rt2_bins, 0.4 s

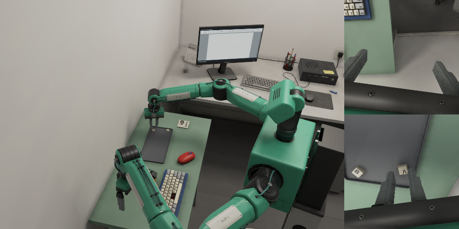R 776 -249 47, 0 0 -100, 81 58 0, 22. L 520 430 273, 0 0 -100, 0 100 0, 110. Base. Camera 34 1175 1317, 32 -74 -59, -90 -43 4

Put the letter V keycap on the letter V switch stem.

0 131 127 110 128 128 126 204 128 128 128 128 128 128 0 128 128 128
